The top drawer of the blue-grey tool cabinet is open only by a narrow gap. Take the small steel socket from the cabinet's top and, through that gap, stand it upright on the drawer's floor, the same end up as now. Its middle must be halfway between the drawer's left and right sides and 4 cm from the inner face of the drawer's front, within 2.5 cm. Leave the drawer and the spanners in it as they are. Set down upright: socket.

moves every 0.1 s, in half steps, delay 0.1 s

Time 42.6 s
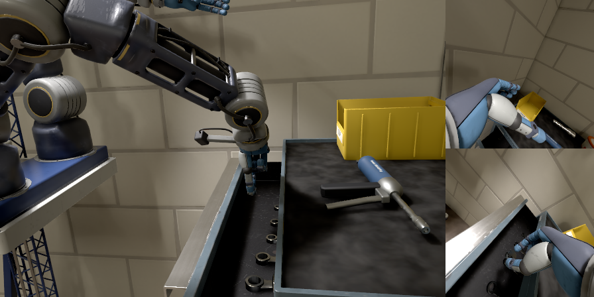C516 R511574420500600500520500598010t513523604i513554606m506538554r492535549e443489366 L496473467572534440436498423081t513510603i518411604m503411605r489410602e368437488

R498574501
R498556501
R498540501
R500526500
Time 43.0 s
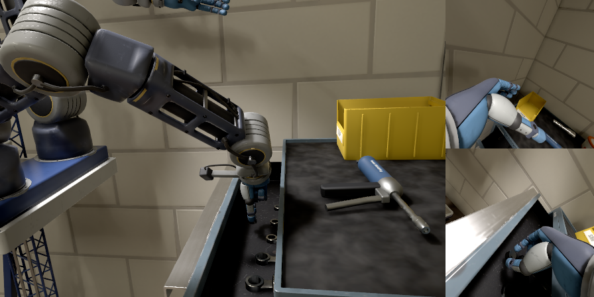C516 R511588420500600500518500598010t513523604i513554606m506538554r492535549e447498365 L496473467572534440436498423081t513510603i518411604m503411605r489410602e368437488

R500518500
R498512501
R498506501
R498502499
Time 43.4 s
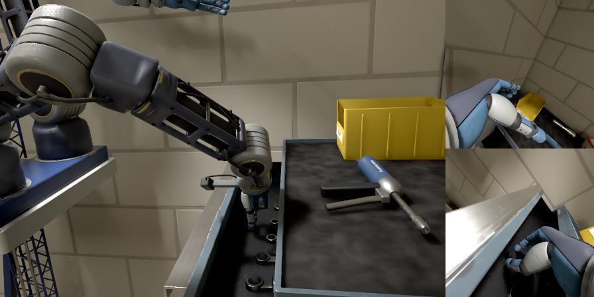C516 R511591420500600500518500598010t513523604i513554606m506538554r492535549e447500365 L496473467572534439436498423081t513510603i518411604m503411605r489410602e368437488

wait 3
R498498501t500504499i501496499
R498496501t500499500i500499500
R498494501t500498500i500502500
R498492501t500496500i500504500
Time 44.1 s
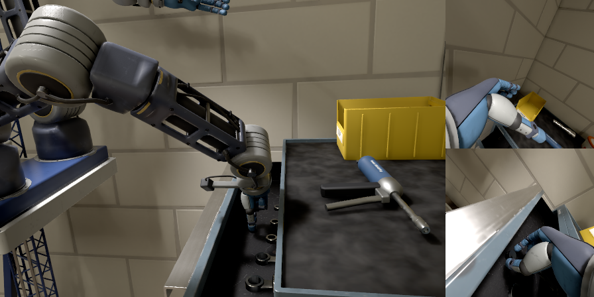C516 R511591420500600500518500598012t512521605i513554606m506538554r492535549e447500365 L496474467572534439436498423081t513510603i518411604m503411605r489410602e368437488

R498482501t500490500i500512500m500500502r500500502
R498470501t500479500i500522500r500499504
R498448501t500480500i500521500m500499506r500499505
R498430501
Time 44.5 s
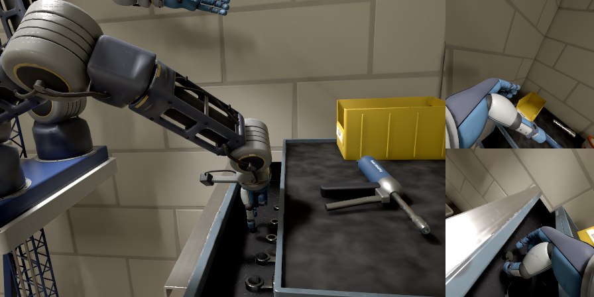C516 R511584420500600500518500598041t512503605i513576606m506537557r492534553e446495365 L496473467572534440436498423081t513510603i518411604m503411605r489410602e368437488

R498418501499500496500i500505499m500500504r500500503
R496418501499500490500t500499500m500500502
R494428500496500480500
R491442496494500473500
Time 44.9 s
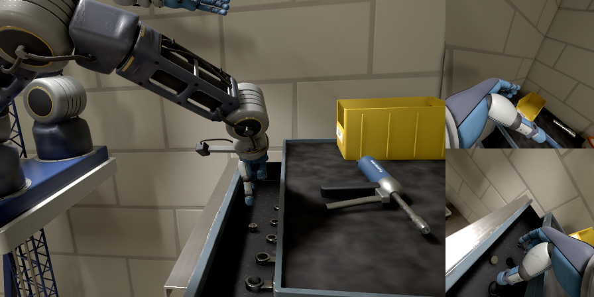C516 R511568420508600498519500598048t512498605i513580605m506537562r492534555e439483365 L496473467572534439436498423081t513510603i518411604m503411605r489410602e368437488

R490448493494498466500
R488452489494498466500
R487454485494500466500
R485454484494500466500
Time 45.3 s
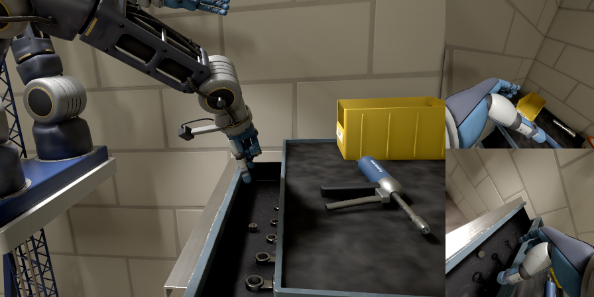C516 R509558418529595495518500598048t512498605i513580605m506536562r492534555e428474362 L496473467572534439436498423081t513510603i518411604m503411605r489410602e368437488

R484456480494500466500
R484458480495500468500
R485466484495500474500
R488476489496500480500
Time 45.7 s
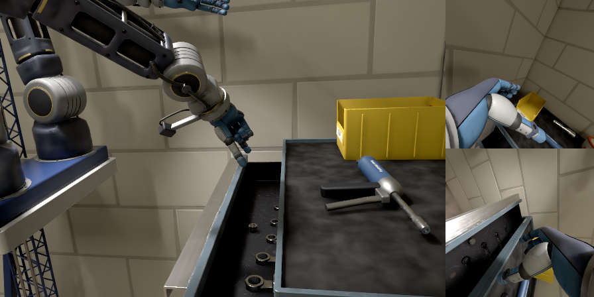C516 R507549413551585491518500598048t512498605i513580605m506536562r492534555e417468358 L496473467572534439436498423081t513510603i518411604m503411605r489410602e368437488

R494486493499500488500
R497492497
R498496499499500498500
hold
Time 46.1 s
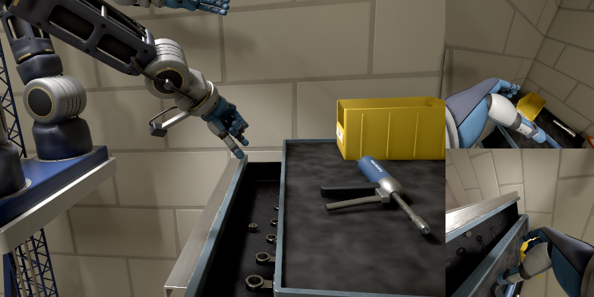C516 R506546412557581490518500598048t512498605i513580605m506536562r492534555e415467357 L496473467572534439436498423081t513510603i518411604m503411605r489410602e368437488

R498498501
hold
hold
hold
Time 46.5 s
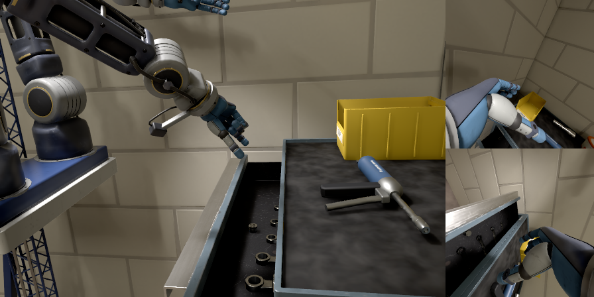C516 R506546412558581489518500598048t512498605i513580605m506536562r492534555e415467357 L496473467572534440436498423081t513510603i518411604m503411605r489410602e368437488

hold
hold
hold
hold
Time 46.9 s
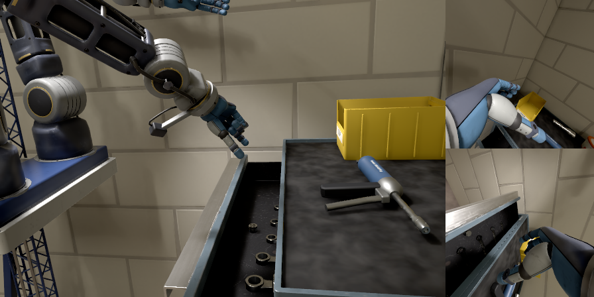C516 R506546412558581489518500598048t512498605i513580605m506536562r492534555e415467357 L496473467572534440436498423081t513510603i518411604m503411605r489410602e368437488

done
